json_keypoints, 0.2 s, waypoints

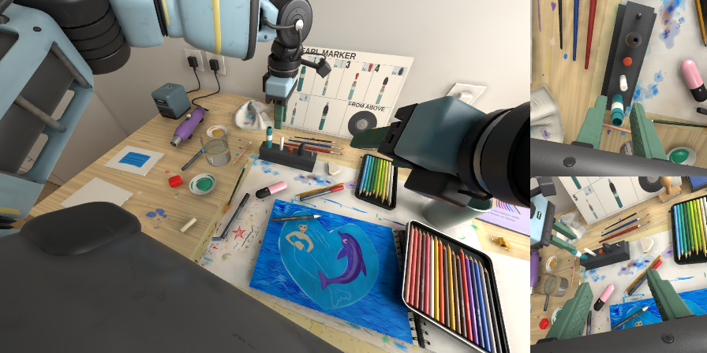R 469 -33 236, 65 39 -66, 22 -92 -33, 63. L 624 182 132, 0 -1 -100, -99 -11 0, 28. Base. Head 26 51. Camera 225 33 408, 57 28 -77, 44 -90 0
{"right": {"points": [391.3, -79.7, 314.6, 459.9, 4.7, 249.2, 477.7, -71.3, 222.1]}, "left": {"points": [623.7, 183.0, 251.6, 600.2, 179.5, 131.6, 647.7, 184.7, 131.6]}, "base": [0.0, 0.0, 0.000], "head": [0.455, 0.885]}

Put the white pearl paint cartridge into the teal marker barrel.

{"right": {"points": [407.5, -20.6, 270.8, 485.7, 55.2, 214.2, 505.1, 8.8, 202.4]}, "left": {"points": [619.3, 171.5, 214.3, 595.8, 168.1, 94.3, 643.3, 172.8, 94.3]}, "base": [0.2, -0.4, 0.000], "head": [0.453, 0.884]}
